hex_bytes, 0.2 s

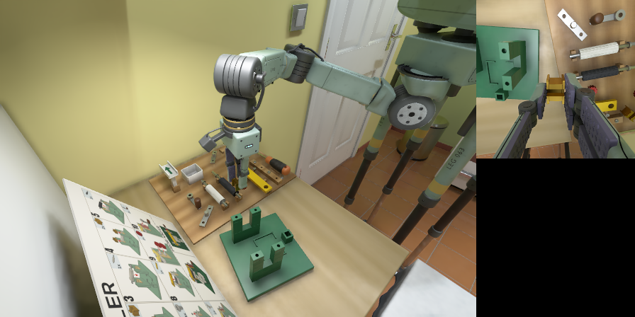R -1 380 405, 0 100 1, -46 -1 89, 21. Base. Camera 532, -1 62 78, 100 1 0

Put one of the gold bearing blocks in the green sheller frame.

89A6187547F97F6866FF2800800800
